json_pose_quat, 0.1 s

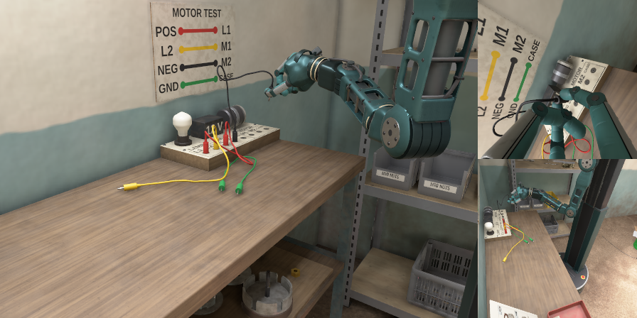R 416 -382 178, 75 -45 -48, -40 25 -88, 22, tips 0 29 105, 12 7 150, -12 7 150. Base. Camera 206 673 359, 26 -90 -34, -96 -28 1
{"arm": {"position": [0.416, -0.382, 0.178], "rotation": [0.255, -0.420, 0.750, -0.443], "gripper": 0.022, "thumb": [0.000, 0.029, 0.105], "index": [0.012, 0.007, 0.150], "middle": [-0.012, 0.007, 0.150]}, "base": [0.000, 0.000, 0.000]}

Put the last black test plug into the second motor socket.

{"arm": {"position": [0.420, -0.403, 0.153], "rotation": [0.235, -0.470, 0.760, -0.382], "gripper": 0.007, "index": [-0.006, -0.004, 0.138], "middle": [0.006, -0.004, 0.138]}}
